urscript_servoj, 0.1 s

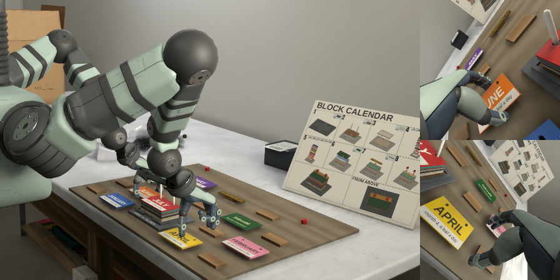R joints 138 38 26 142 41 34 -7, 409 -218 68, 1 0 -100, 100 -1 1, 66, tips 12 0 104, 20 78 105, 6 79 105, -8 34 55. L joints 119 21 38 116 40 29 -5, 507 139 23, 1 0 -100, -100 1 -1, 54, tips 13 -6 104, 20 -73 105, 6 -73 105, -8 -34 51. Torso joints 657. Base. Camera -303 -1130 566, 61 75 -25, 78 -62 4
servoj([2.4116, 0.6692, 0.4622, 2.4737, 0.7231, 0.5965, -0.1203]) # right
rq_move(45) # right
set_thumb([0.012, 0.000, 0.104]) # right
set_index([0.020, 0.078, 0.105]) # right
set_middle([0.006, 0.079, 0.105]) # right
set_ring([-0.008, 0.034, 0.055]) # right
servoj([2.0751, 0.3675, 0.6636, 2.0168, 0.6963, 0.5049, -0.0937]) # left
rq_move(83) # left
set_thumb([0.013, -0.006, 0.104]) # left
set_index([0.020, -0.073, 0.105]) # left
set_middle([0.006, -0.073, 0.105]) # left
set_ring([-0.008, -0.034, 0.051]) # left
set_torso([0.657])
set_base([0.000, 0.000, 0.0000])

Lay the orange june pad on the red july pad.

servoj([2.4123, 0.6698, 0.4617, 2.4752, 0.7233, 0.5978, -0.1198]) # right
rq_move(46) # right
set_index([0.020, 0.079, 0.105]) # right
set_middle([0.005, 0.079, 0.105]) # right
servoj([2.1247, 0.3668, 0.6804, 2.0430, 0.7278, 0.4709, -0.0652]) # left
rq_move(130) # left
set_thumb([0.013, -0.013, 0.104]) # left
set_index([0.019, -0.069, 0.105]) # left
set_middle([0.006, -0.070, 0.105]) # left
set_ring([-0.008, -0.035, 0.049]) # left
set_base([0.000, 0.000, -0.0001])
